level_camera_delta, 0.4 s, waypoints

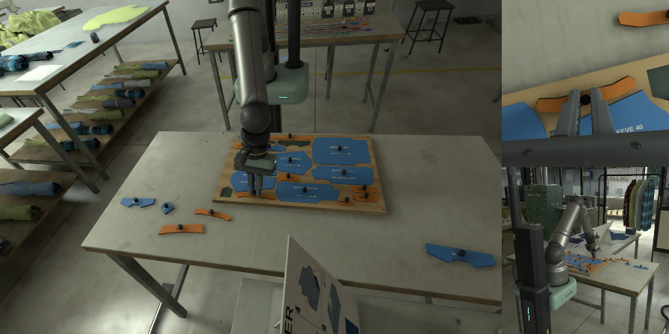R -58 579 475, -11 95 -30, -94 0 34, 11. Base. Camera 616, -9 71 70, 99 12 0

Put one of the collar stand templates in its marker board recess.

R500502500500500500522 B500500500
